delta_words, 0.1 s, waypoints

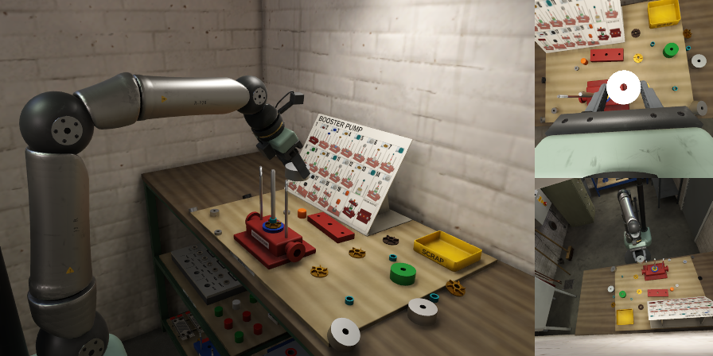R 63 326 930, 46 82 34, 52 6 -85, 57. Base. Camera 597, 0 35 94, 100 1 0

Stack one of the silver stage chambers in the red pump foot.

R left 27 up 11 away 41 tipaway 0 close 5 B500500500
